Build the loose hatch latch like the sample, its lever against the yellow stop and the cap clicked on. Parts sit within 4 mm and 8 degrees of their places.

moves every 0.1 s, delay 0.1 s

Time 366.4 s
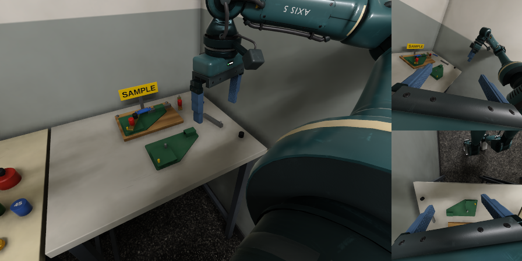C540 R513564344501600500428500430110e586520330 L428548287561507579578476442110e394586182

hold
B501502500
B502508500
B504517500
B506524500
B508528500
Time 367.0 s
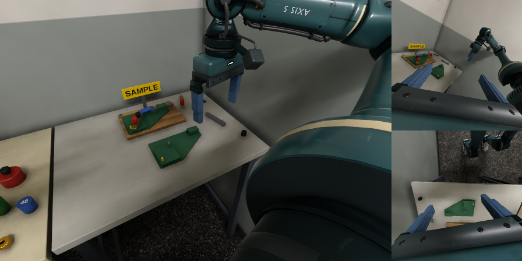C540 R513564344500600500428500430110e587520331 L428547287561507579578476442110e395586182

B508530500
B508530500
B507527500
B506522500
B504515500
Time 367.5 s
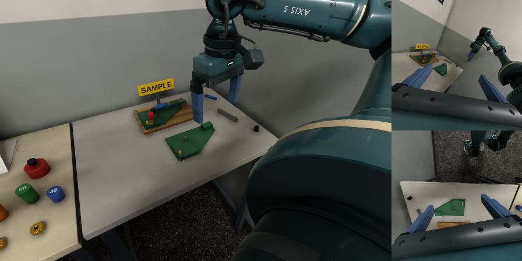C540 R513564344501600500428501430110e587520331 L428548287561507579578476442110e395586183

hold
hold
hold
hold
hold
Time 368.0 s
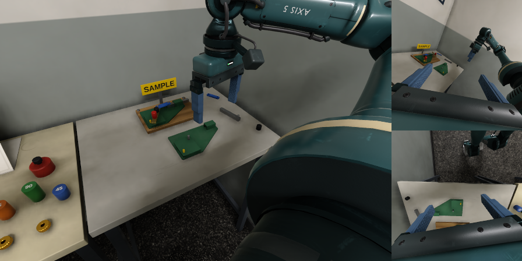C540 R513564344500600500428500430110e586520330 L428548287561507579578476442110e394586181

hold
hold
R501502502499503501460
R502504505499506501460
R504506509498510502460
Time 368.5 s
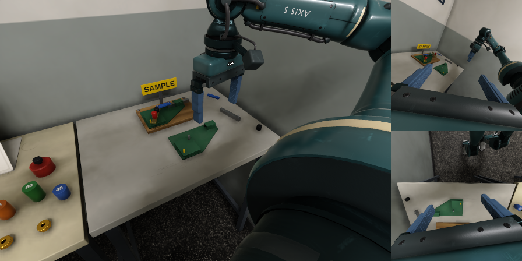C540 R514565345500600499426499432105e586521330 L428548287561507579578476442110e394586182

R506508511497514503460
R507509513497516503460
R507509514497516503460
R506509514497516504467
R506510513497517504500
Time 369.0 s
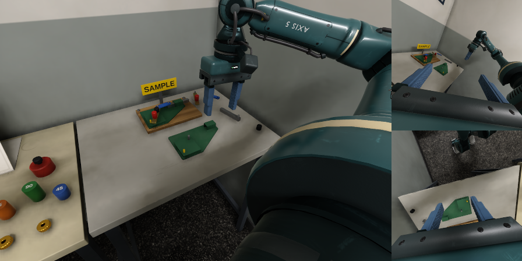C540 R517569351493600495411492455060e589530330 L428548287561507579578476442110e394586182

R507510513497517503500
R506509514497516503500
R506509515497516504500
R507509514497517504500
R507509514496517503500
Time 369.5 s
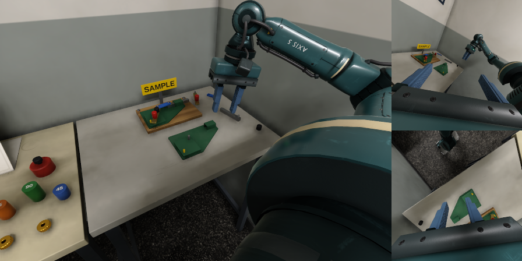C540 R520575359484598492402483486040e591545330 L428548287561507579578476442110e394586182

R506510515496517503500
R506510515497517504500
R507509515497516504500
R507509515497516503500e501512496
R506509515497517503500e503507495
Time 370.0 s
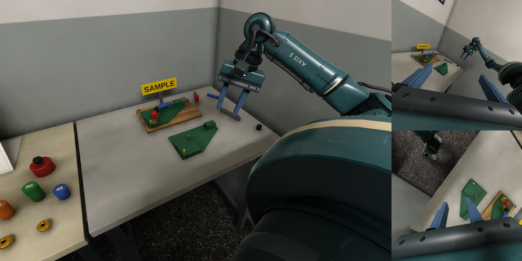C540 R524580367474596492405476519040e591557328 L428548287561507579578476442110e394586182

R506510514497517504500e505503494
R506509515497517504500e503506495
R507509515496517504500
R506509516497517504500
R506510515497517503500
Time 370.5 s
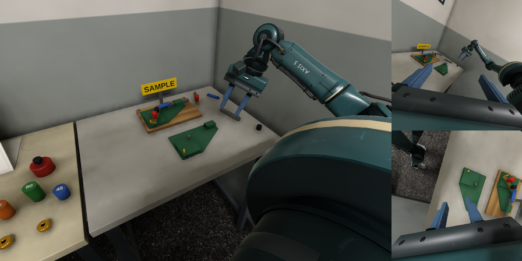C540 R527585375465594496418472551040e592561326 L428548287561507579578476442110e394586182

R507509515497517503500
R507509516497517504500
R507510516496517504500
R507509515496516504500
R507509515497516503500
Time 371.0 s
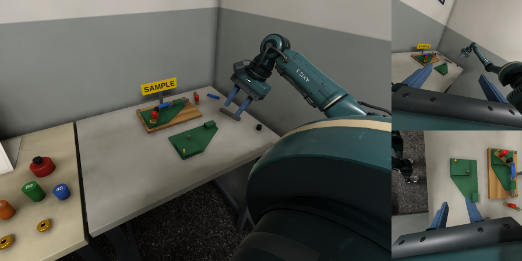C540 R531591384459591502441472576040e592566324 L428548287561507579578476442110e394586182

R506509516497517503500
R506509515497517504500
R507509515497516504500
R508509515497516503500
R507509515497517503500
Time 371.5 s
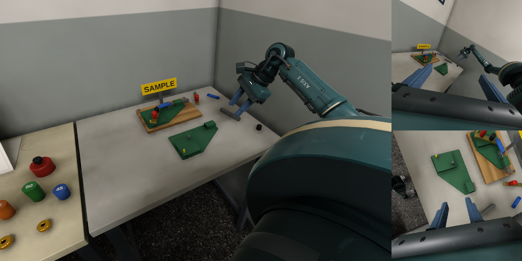C540 R535596392455589510470474592040e591570323 L428548287561507579578476442110e394586182

R507510516497517504500
R507510516496517504500
R507510516496517503500
R508509516497516503500
R508509516497516504500
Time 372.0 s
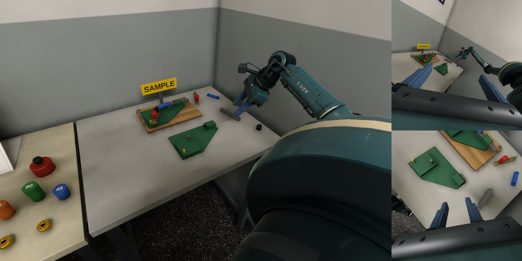C540 R539601401454587519502479598040e590572322 L428548287561507579578476442110e394586182

R508510515497517504500
R508510515497517503500
R508510515497517504500
R508510516496517504500
R508511516496517503500
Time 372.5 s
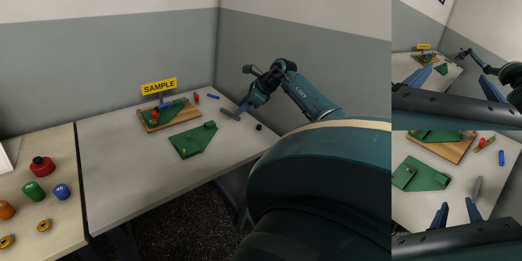C540 R543607409455585529535487593040e589574323 L428548287561507579578476442110e394586182

R508510516497517503500
R508510514497517504500
R508510514497516504500e493506503
R508510514497516503500
R507510513497515503500
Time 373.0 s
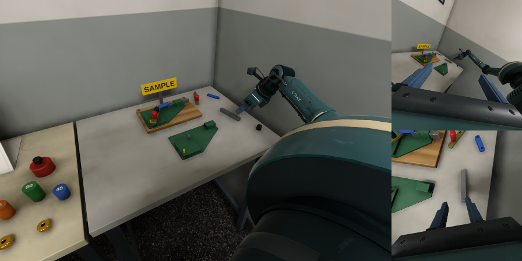C540 R548612418460584537563496578040e586575324 L428548287561507579578476442110e394586182

R505507510498511503500
R503505507499507502500
R502502503499504500500
hold
hold
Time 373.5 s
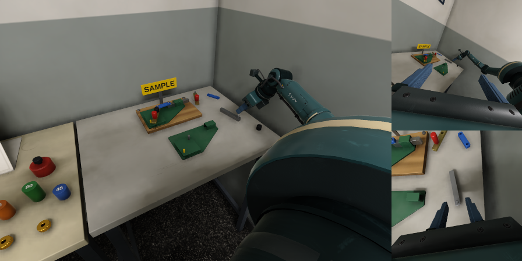C540 R550615422464584540574500567040e584576326 L428548287561507579578476442110e394586182

R500500500
R500502501
R498512502
R495523504500499500500
R493527507
R492525508
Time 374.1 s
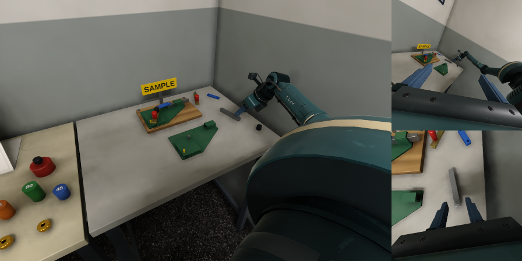C540 R549620423463584540574500567040e582577327 L428548287561507579578476442110e394586182

R493518506
R496510504
R498504502
R499503501
hold
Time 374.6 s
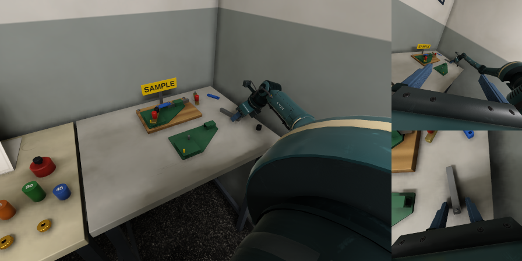C540 R546628426463584540574500568040e577580329 L428548287561507579578476442110e394586182

R499503501500499501460
hold
hold
hold
R498503498
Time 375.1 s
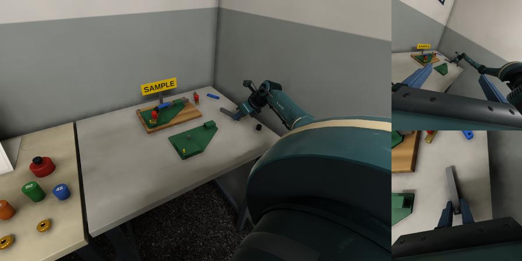C540 R546628426463584541573499568016e576579329 L428548287561507579578476442110e394586182

hold
hold
hold
R498499498499501500500
R496494497499503500500
R493487496499506500500e505501496
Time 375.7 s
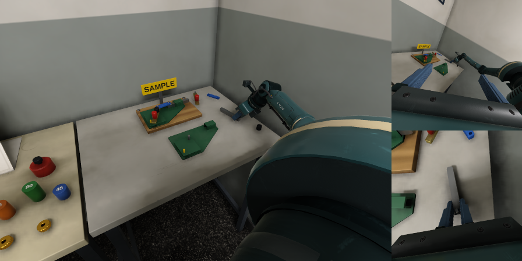C540 R545628425464584541574500567015e577580329 L428548287561507579578476442110e394586182

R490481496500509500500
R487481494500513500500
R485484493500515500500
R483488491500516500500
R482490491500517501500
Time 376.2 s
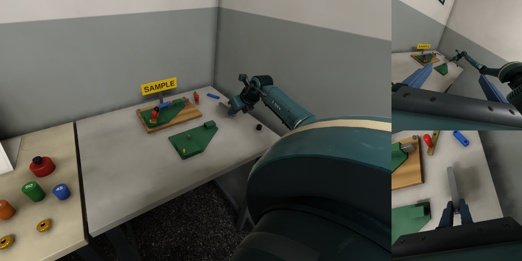C540 R539619422474584547587499549015e580579327 L428547287561507579578476442110e394586182

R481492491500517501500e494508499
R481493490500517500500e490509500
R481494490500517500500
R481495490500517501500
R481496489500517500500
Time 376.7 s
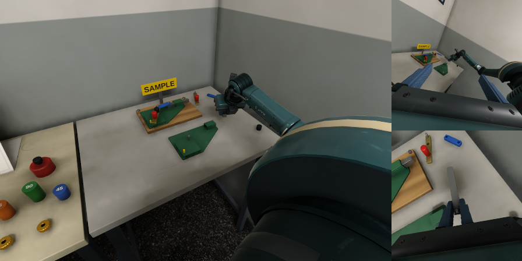C540 R528615417491584554598500518015e576583327 L428548287561507579578476442110e394586182

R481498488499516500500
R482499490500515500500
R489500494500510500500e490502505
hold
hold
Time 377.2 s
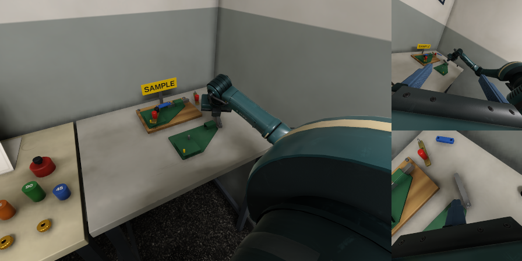C540 R520614412504584555600500493000e568586329 L428548287561507579578476442110e394586182

hold
R502501502500498500540
R504503503500497500500e509493501
R506505505500495500500e514488501
R508507506500493500500e513490499
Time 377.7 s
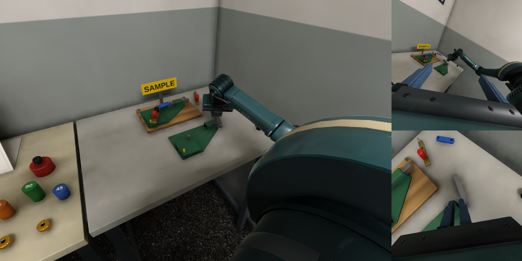C540 R521615413502584555600500497016e570584330 L428547287561507579578476442110e394586182

R509507507500493500500
R508507507500493500500
R507505505500494500500
R505505503500496500500
R503502502
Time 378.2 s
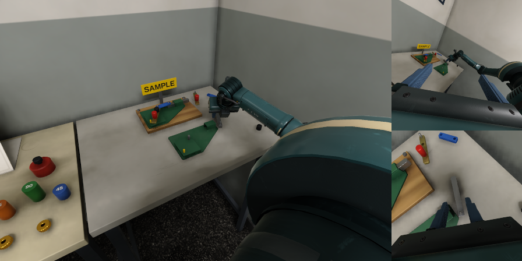C540 R526618416495584554600500509040e575581329 L428548287561507579578476442110e394586182

R501501501500499501500
hold
R500500500
R500501501
R499507505500500499500
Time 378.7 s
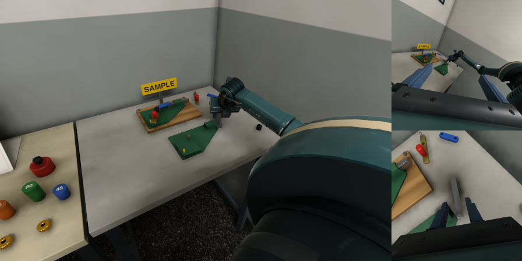C540 R526619417494584554599501510040e576581328 L428548287561507579578476442110e394586182

R499514509
R499516511
R499515511
R499512509
R499509506
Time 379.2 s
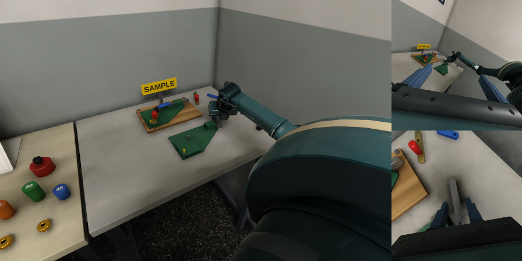C540 R525626422495584554599500511040e571583330 L428548287561507579578476442110e394586182

hold
R500502500
hold
R500502500499500500460
hold
hold
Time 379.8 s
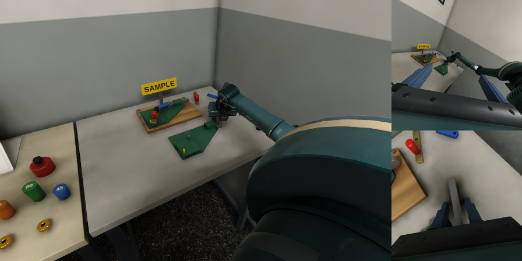C540 R526627423495584554599499510033e570584331 L428548287561507579578476442110e394586182

hold
hold
hold
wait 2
R499497500
R498490499500502501500
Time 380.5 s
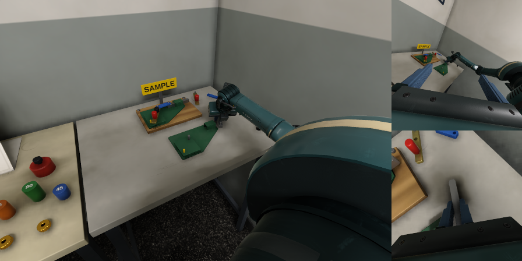C540 R526627423495584554599499511015e569584331 L428548287561507579578476442110e394586182

R498479499500507500500
R498470497500510500500
R496467495500513500500
R493468493500516500500
R490470491500516500500e490488512
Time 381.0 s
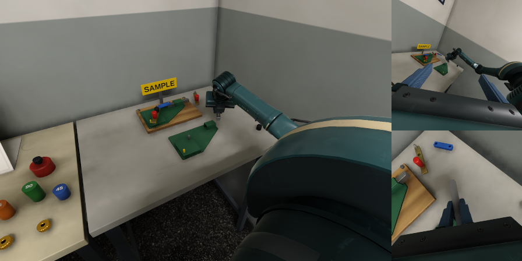C540 R524614421504584554600500493015e568581333 L428547287561507579578476442110e394586182

R487473489500516500500e492483514
R485476486500517500500e488484514
R481480484499517500500e483487513
R478485482499516500500e480489512
R476492481499516500500e478491511
